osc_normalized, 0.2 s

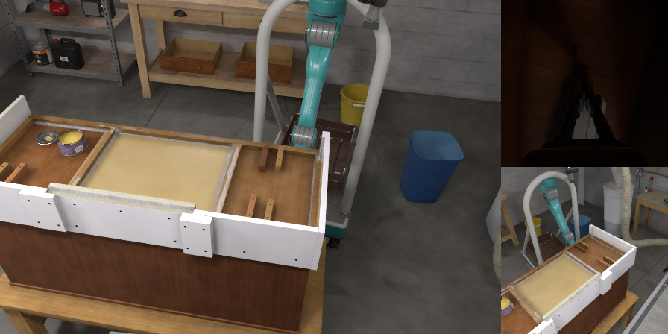R 995 9 546, 40 -5 -91, 34 -92 20, 1. Camera 2028 219 2016, -72 -22 -66, -31 95 2

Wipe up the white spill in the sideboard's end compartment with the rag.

[-0.154, 0.029, -0.073, 0.000, 0.000, 0.000, 1.00]
